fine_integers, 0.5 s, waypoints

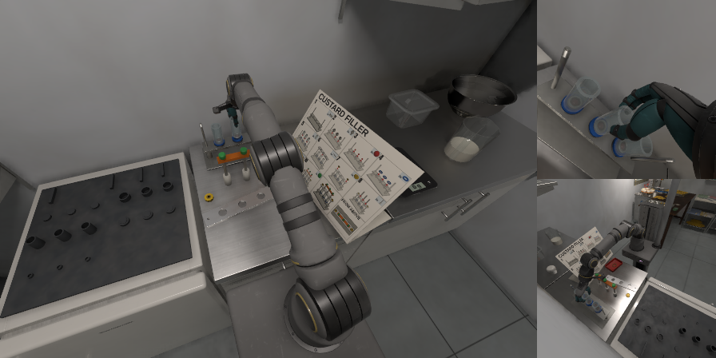R 707 21 162, 1 -2 -100, 100 1 1, 30, tips 13 16 104, 20 58 105, 5 59 106. Base. Head -19 52. Camera 12 134 690, 59 -21 -78, -33 -94 0
70749,2110,16214,21938,22254,-142,3019,1310,1572,10446,2037,5784,10517,545,5919,10564,0,0,0,-3383,8992

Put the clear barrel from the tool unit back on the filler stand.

70838,2080,15097,21949,22087,-213,1535,1261,2438,10338,1987,5443,10450,533,5439,10436,13,-4,0,-3383,8990
